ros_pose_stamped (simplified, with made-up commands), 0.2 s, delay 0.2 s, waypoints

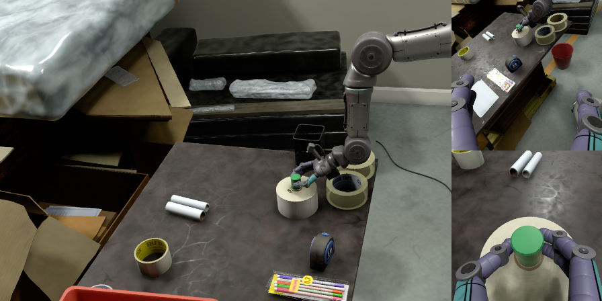R 390 -383 83, 75 -42 -51, -48 -88 2, 18, tips 0 -14 95, 8 15 97, -8 16 96. L 314 105 295, 9 -87 -48, -93 11 -36, 83, tips 0 50 96, 8 -49 97, -8 -49 97. Camera 891 536 925, -28 -77 -57, -90 42 -14
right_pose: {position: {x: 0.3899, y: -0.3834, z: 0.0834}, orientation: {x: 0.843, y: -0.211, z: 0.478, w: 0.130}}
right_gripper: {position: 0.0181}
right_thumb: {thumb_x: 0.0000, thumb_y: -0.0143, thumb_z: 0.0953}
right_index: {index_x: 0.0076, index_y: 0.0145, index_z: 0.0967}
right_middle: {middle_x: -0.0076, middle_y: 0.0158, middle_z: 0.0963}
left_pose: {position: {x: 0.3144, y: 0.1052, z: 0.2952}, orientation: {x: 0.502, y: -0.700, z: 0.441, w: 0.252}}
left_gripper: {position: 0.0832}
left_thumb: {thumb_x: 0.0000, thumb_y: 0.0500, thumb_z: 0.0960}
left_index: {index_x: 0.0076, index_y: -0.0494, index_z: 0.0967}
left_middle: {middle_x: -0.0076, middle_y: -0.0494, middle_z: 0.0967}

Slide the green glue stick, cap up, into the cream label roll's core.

right_pose: {position: {x: 0.3900, y: -0.3836, z: 0.0832}, orientation: {x: 0.842, y: -0.208, z: 0.480, w: 0.133}}
right_gripper: {position: 0.0215}
right_thumb: {thumb_x: 0.0000, thumb_y: -0.0164, thumb_z: 0.0952}
right_index: {index_x: 0.0076, index_y: 0.0165, index_z: 0.0970}
right_middle: {middle_x: -0.0076, middle_y: 0.0178, middle_z: 0.0965}
left_pose: {position: {x: 0.3138, y: 0.1053, z: 0.2961}, orientation: {x: 0.502, y: -0.700, z: 0.441, w: 0.252}}
